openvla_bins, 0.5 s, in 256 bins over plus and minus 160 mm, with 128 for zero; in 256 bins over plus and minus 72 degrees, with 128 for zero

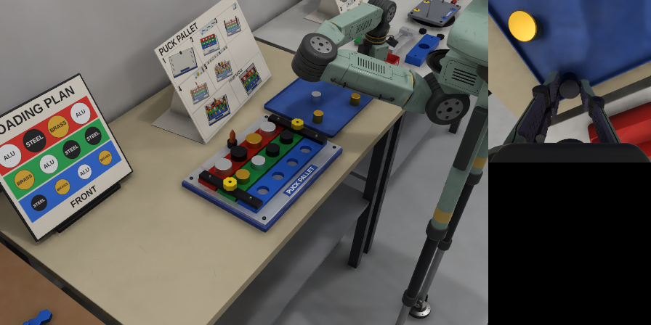R 396 -262 1740, -1 75 66, -42 -60 68, 28. Base. Camera 985, 1 -75 -66

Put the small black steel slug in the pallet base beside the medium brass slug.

99 125 69 128 127 127 40 128 128 128
